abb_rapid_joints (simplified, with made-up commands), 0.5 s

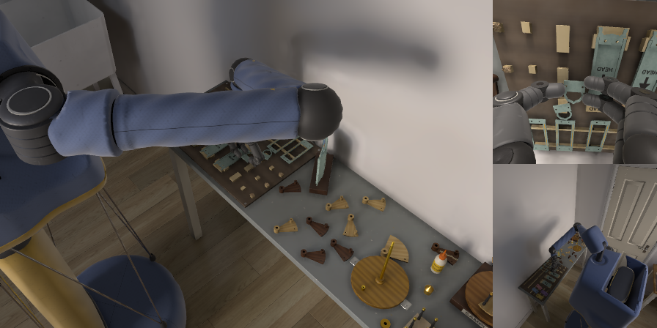R joints 88 34 -115 115 -68 -13 73, 620 -141 837, 1 -1 -100, -10 99 -1, 27, tips 0 -27 159, 15 23 160, -15 23 160. Torso joints 790. Base. Camera 57 -1063 2033, 34 56 -75, 82 -57 -5
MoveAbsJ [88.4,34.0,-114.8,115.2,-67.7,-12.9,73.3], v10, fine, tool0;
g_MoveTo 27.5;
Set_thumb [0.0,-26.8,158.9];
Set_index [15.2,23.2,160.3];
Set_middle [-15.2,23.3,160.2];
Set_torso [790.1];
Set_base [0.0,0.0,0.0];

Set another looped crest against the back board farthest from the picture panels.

MoveAbsJ [87.2,28.2,-113.3,109.7,-68.0,-11.4,74.1], v150, fine, tool0;
g_MoveTo 12.6;
Set_thumb [0.0,-22.7,156.9];
Set_index [15.2,20.7,159.4];
Set_middle [-15.2,20.6,159.3];
